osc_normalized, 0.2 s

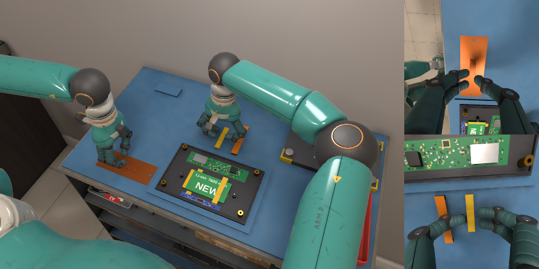R 550 22 19, -2 1 -100, 1 100 1, 20, tips 0 -19 130, 12 18 130, -12 18 130. L 369 217 61, 1 0 -100, 100 0 1, 8, tips 0 13 146, 12 -12 147, -12 -12 146. Base. Camera 64 -163 700, 55 27 -79, 41 -91 -4

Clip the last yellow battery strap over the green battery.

[0.001, 0.000, -0.016, 0.000, 0.000, 0.000, 0.69, 0.000, 0.000, 0.000, 0.000, 0.000, 0.000, 0.000, 0.000, 0.000, 0.000, 0.000, 0.000, 0.000, 0.000, 0.000, 0.88, 0.000, 0.000, 0.000, 0.000, 0.000, 0.000, 0.000, 0.000, 0.000, 0.000, 0.000, 0.000]
